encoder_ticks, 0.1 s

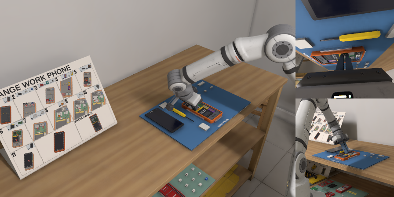R joints -10 37 90 -31 74 -46, 597 -22 34, -19 -54 -82, 94 -33 0, 4. Torso joints 347. Camera 306 948 775, 39 -72 -58, -88 -47 0
1939,2471,3077,1691,2886,1523,4,347

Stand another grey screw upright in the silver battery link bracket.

1939,2469,3076,1692,2889,1521,6,347
